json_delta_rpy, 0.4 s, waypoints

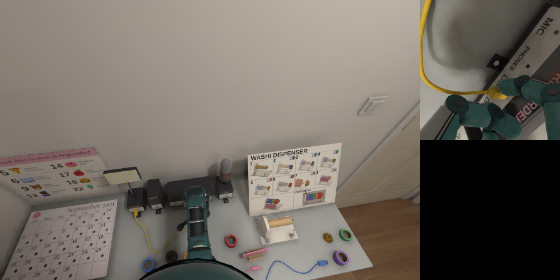R 508 -31 45, 56 -1 -83, 83 3 56, 27, tips 0 24 112, 18 10 148, -18 10 148. Base. Camera 109 -15 913, 67 -12 -74, -18 -98 0

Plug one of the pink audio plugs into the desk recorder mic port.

{"arm": {"position": {"x": -41.4, "y": 25.5, "z": 30.8}, "rotation": {"roll": 0.1, "pitch": 0.3, "yaw": 8.4}, "grip": 0.20, "thumb": {"thumb_x": 0.0, "thumb_y": -48.1, "thumb_z": 25.6}, "index": {"index_x": 2.9, "index_y": 1.7, "index_z": -11.0}, "middle": {"middle_x": -2.9, "middle_y": 1.7, "middle_z": -11.0}}, "base": {"forward": 0.2, "left": 0.0, "turn_left": 0.0}}
